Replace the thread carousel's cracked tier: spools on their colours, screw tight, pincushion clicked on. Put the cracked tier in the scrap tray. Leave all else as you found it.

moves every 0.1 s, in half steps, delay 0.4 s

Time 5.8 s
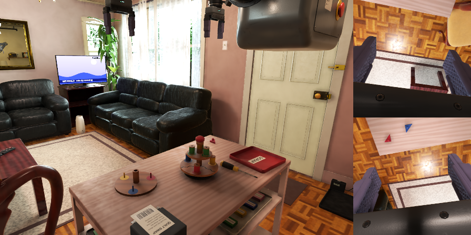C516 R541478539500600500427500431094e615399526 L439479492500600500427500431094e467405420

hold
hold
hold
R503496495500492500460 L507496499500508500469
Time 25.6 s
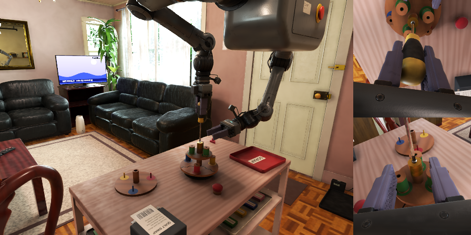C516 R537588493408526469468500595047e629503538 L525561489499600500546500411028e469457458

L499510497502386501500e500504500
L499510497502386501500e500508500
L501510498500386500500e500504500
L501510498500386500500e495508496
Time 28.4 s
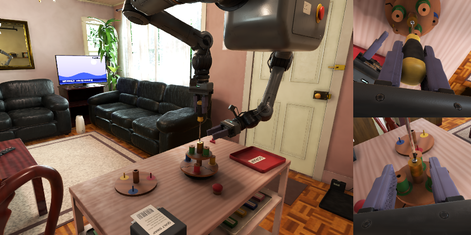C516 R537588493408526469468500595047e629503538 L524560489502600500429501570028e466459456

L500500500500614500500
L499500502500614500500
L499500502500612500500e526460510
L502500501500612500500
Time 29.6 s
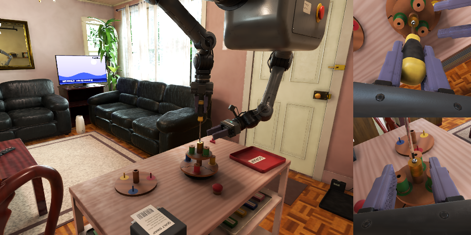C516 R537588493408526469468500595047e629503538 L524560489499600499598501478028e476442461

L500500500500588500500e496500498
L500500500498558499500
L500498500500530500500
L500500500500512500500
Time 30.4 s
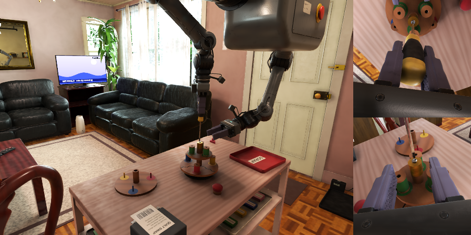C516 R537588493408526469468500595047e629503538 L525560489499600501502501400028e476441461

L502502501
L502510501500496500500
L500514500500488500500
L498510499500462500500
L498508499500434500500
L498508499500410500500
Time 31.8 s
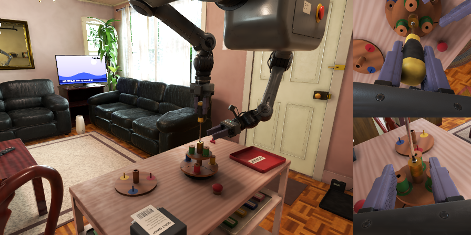C516 R537588493408526469468500595047e629503538 L525561489499600499590501456028e471453459

L500508500501386498500e495518496
L501508498501386498500e494508495
L503508499503386499500e494506495
L503508499503386499500e495510496
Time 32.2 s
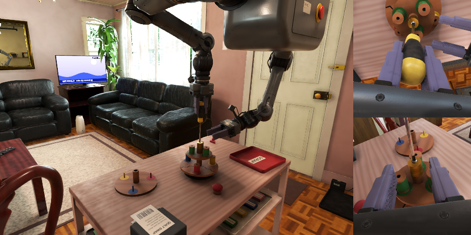C516 R537588493408526469468500595047e629503538 L524561489499600499592501540028e467461457

L502508501503386499500e495510496
L502508501503384499500e494506495
L501508503503384499500e494506495
L501508503503386499500e498500499
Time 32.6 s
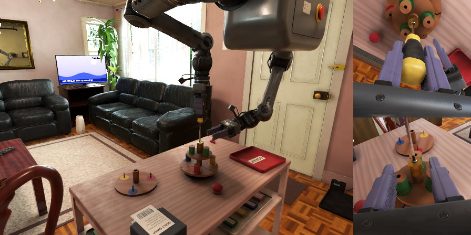C516 R537588493408526469468500595047e629503538 L524561489500600499529501596028e466463456

L499510502503386499500e497512497
L499510502502388501500e495508496
L499508502502396501500e497508497
L500508500504418502500e497512497
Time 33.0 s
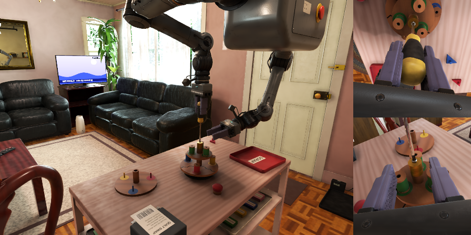C516 R537588493408526469468500595047e629503538 L525561489501600499446502584028e466463455

L500506500504446502500
L497498501502474501500
L497492501502498501500
L497490501502530501500
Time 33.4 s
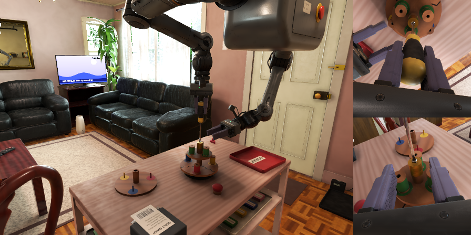C516 R537588493408526469468500595047e629503538 L525561489501600500401501517028e466464455

L499494502500560500500
L500498500500586500500e507474508
L500498500500604500500
L498498499500610500500
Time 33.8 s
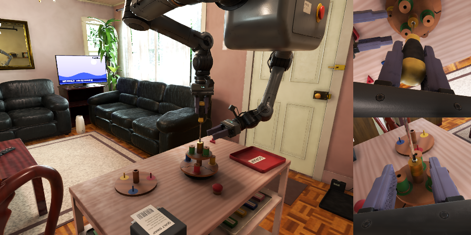C516 R537588493408526469468500595047e629503538 L525560489501600501400501494028e465465455

L497500501500612500500
L500500500500612500500
L501500503500612500500
L500500500502614501500
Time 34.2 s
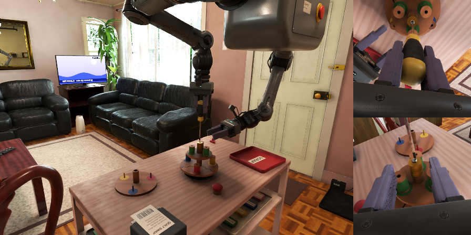C516 R537588493408526469468500595047e629503538 L525559489501600501415501553028e466459456

L497498501502614501500
L500498500500612500500e522462510
L501500503500612500500
L501500503500612500500
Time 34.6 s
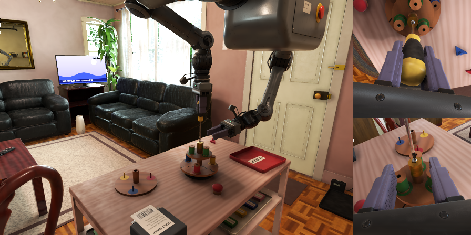C516 R537588493408526469468500595047e629503538 L525559489501600499485501599028e468454457

L500500500500612500500
L500498500500612500500e515480505
L500500500500614500500e512488503
L502500501500614500500e504498502
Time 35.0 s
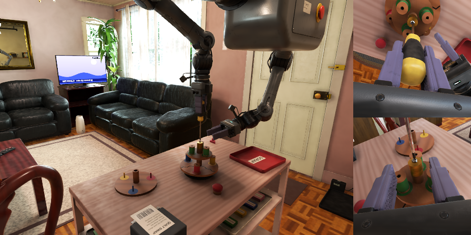C516 R537588493408526469468500595047e629503538 L524559489500600499566500575028e473446459

L502500501500612500500e492510498
L500500500500612500500
L500500500500612500500e500500500
L502498501500612500500
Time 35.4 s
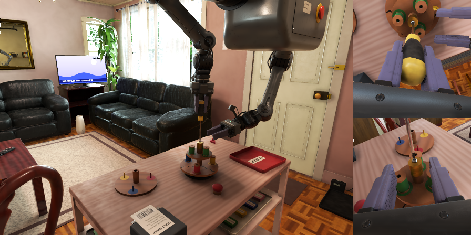C516 R537588493408526469468500595047e629503538 L524559489499600499600501499028e476441461

L501500498500606500500e504490500
L500500500500584500500e495504497
L498500499500560500500e486512496
L500498500500532500500
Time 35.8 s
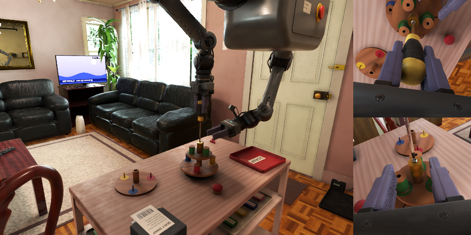C516 R537588493408526469468500595047e629503538 L525559489499600500564501423028e476442461

hold
hold
hold
L500502500
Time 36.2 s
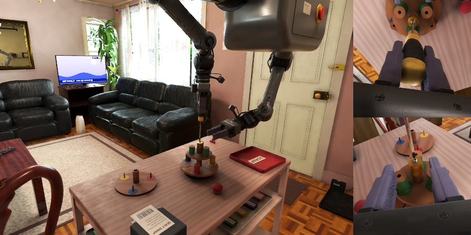C516 R537588493408526469468500595047e629503538 L525559489499600501505501400028e476442460

L500504500
L502508501500496500500
L502512501500488500500
L500510500500462500500
L498508499501436498500
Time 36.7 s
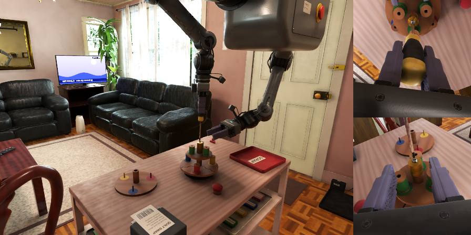C516 R537588493408526469468500595047e629503538 L525560489499600501500501400028e476442461

L498508499501410498500
L498508499500394500500
L500508500500388500500
L498508499501386498500
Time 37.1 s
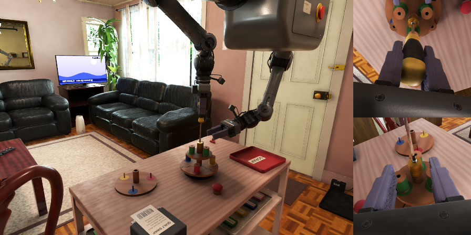C516 R537588493408526469468500595047e629503538 L525561489499600500514500401028e476444461

L498508499501384498500e480538491
L500508500501386498500e485538491
L500508500501386498500e484540488
L500508500501386498500e487538490
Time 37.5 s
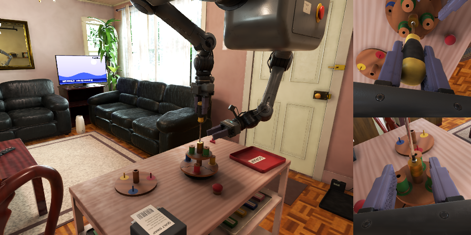C516 R537588493408526469468500595047e629503538 L525561489498600500578501437028e472452459

L500508500501386498500e489530490
L500508500501386498500e492512494
L501508498503384499500e489516490
L501508498503384499500e495510496
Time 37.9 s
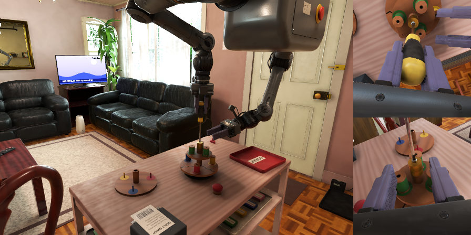C516 R537588493408526469468500595047e629503538 L524561489499600499598501519028e468459457

L502508501503386499500e495508496
L502508501503386499500e494506495
L502508501503386499500e494508495
L500508500503386499500e495510496
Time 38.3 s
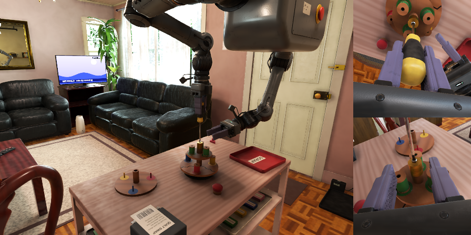C516 R537588493408526469468500595047e629503538 L524561489500600498549501587028e466463456

L502510501503386499500e494506495
L501510503503386499500e495508496
L501510503502388501500e500500500
L499510502502394501500e497510497
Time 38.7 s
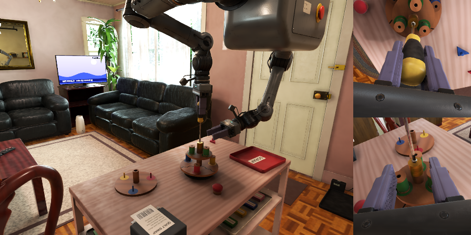C516 R537588493408526469468500595047e629503538 L525561488501600499466501594028e466463455

L499510502502418501500e497516497
L497510501502444501500e497516497
L498510499502470501500e499514497
hold
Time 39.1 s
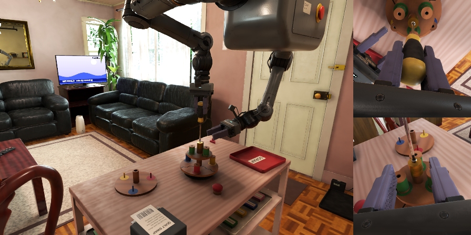C516 R537588493408526469468500595047e629503538 L525561489501600500407501536028e466463455

hold
hold
L500502500
L501496498502502501500
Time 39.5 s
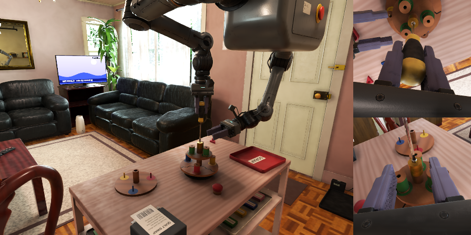C516 R537588493408526469468500595047e629503538 L525561489501600500400501492028e465465455

L501492498502516501500
L501490498500536500500
L499494497500564500500
L498498499500590500500
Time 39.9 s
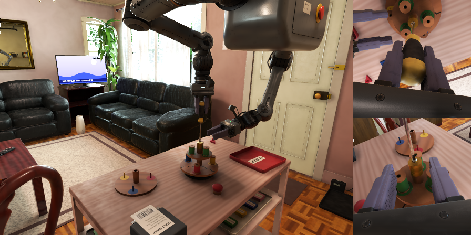C516 R537588493408526469468500595047e629503538 L525561489501600501400501491028e465466454

L498498499500604500500e507466508
L497498501502610501500
L497500501502612501500
L498500499500614500500e512468508
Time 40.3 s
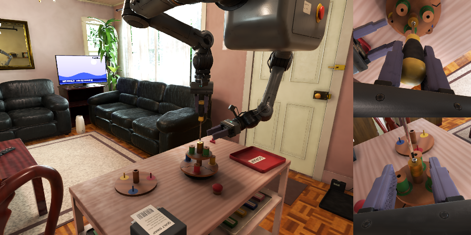C516 R537588493408526469468500595047e629503538 L525559488501600501404501528028e465463455

L497500501500614500500
L497500501500612500500e515460509
L499500502500612500500
L499498502502614501500
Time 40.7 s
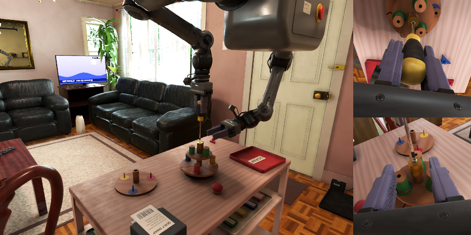C516 R537588493408526469468500595047e629503538 L525559488502600500458500591028e466456456

L499500502502612501500
L499500502500612500500e529462509
L501500503500612500500e523470506
L501498503500612500500e512486503
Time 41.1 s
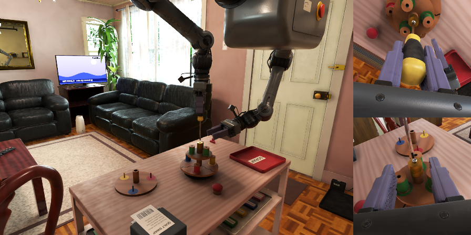C516 R537588493408526469468500595047e629503537 L524559488501600499542500591028e470448458

L499498502500614500500e502500501
L499500502502614501500e502502501
L502500501502612501500e500500500
L504498502500612500500e497506501
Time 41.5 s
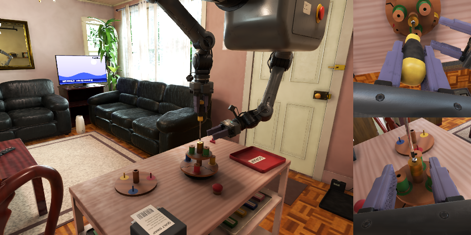C516 R537588493408526469468500595047e629504538 L524559489500600499596500527028e476441460

L504500502500614500500e504498502
L502500501500610500500e500500500
L503500499500600500500
L502498501500582500500e500498500
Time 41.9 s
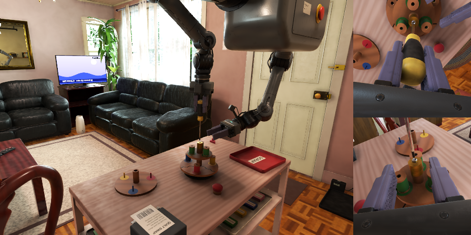C516 R537588493408526469468500595047e629503538 L524559489499600500583501444028e476441460

L500500500500554500500e495506497
L498500499500526500500e488514497
hold
hold
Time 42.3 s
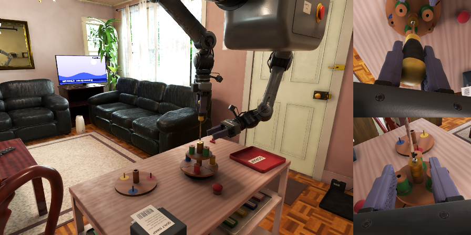C516 R537588493408526469468500595047e629503538 L525559489499600501519501402028e477441461

L501502498500500500500
hold
hold
hold
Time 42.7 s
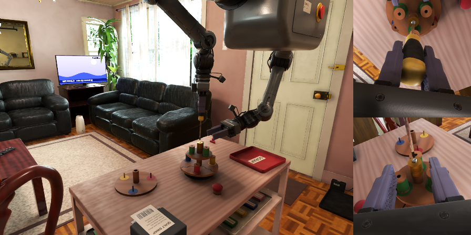C516 R537588493408526469468500595047e629503538 L525559489499600501500501400028e475442460

L500502500
L500510500500496500500
L500514500500488500500
L500508500500462500500
L498506499500434500500
L498506499500410500500
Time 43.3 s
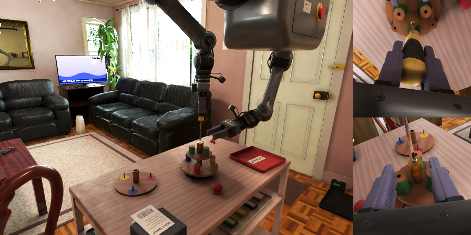C516 R537588493408526469468500595047e629503538 L525559489499600501500501400028e475443460

L496506498500394500500
L496506498500388500500
L496506498500386500500e482536492
L497506497500386500500
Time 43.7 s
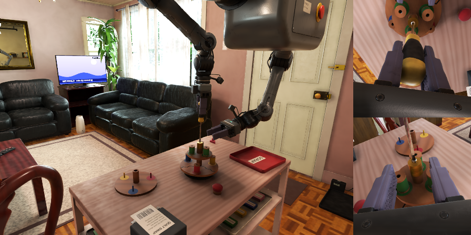C516 R537588493408526469468500595047e629503538 L525561489499600501528501404028e474446460

L499506497500386500500
L499506497500386500500
L499506497498386499500
L499506497498386499500e494512495
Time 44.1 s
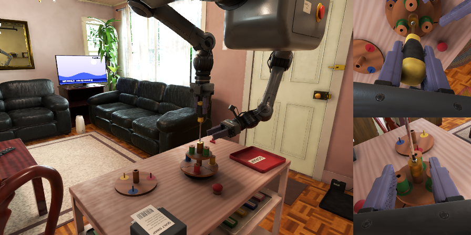C516 R537588493408526469468500595047e629503538 L525561489499600500590501456028e470454458

L500506496500386500500e498500499
L500506496500386500500e495508496
L502506496500386500500e495510496
R500500500 L501506498498386499500e495512496
